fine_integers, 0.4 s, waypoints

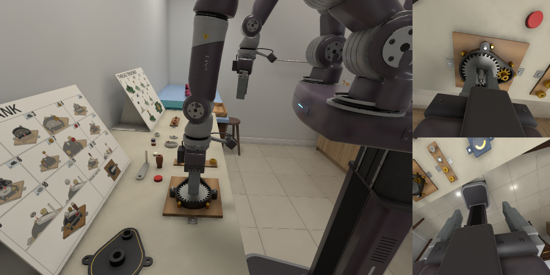R 324 -132 251, 0 0 -100, 0 -100 0, 94. L 397 209 45, 0 0 -100, 22 -98 0, 24. Base. Camera 273 661 387, 20 -90 -38, -97 -24 7
32446,-13179,25089,31410,1,-32,9400,39704,20862,4451,31219,3441,52,2435,0,0,0

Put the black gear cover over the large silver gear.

32419,-13218,25099,31412,1,-16,9400,40605,23113,9184,31158,3954,47,5037,17,-15,0
